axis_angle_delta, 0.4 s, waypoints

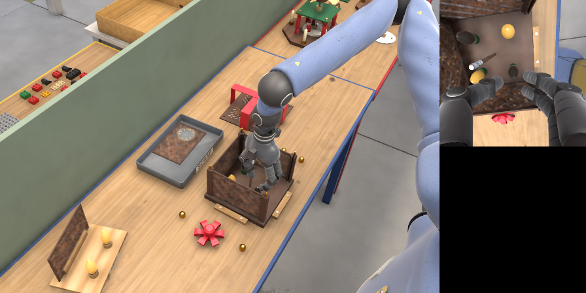R 581 -257 144, -1 0 -100, -100 9 1, 34, tips 0 -29 177, 15 28 179, -15 28 178. Base. Camera 172 504 1161, 41 -56 -72, -79 -61 2

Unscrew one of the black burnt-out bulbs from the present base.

position: -0.1 0.0 -6.7; rotation: 0.50 -0.86 -0.11 0.3; thumb: 0.0 0.0 0.0; index: 0.0 0.0 0.0; middle: 0.0 0.0 0.0
base: 0.0 0.0 0.0
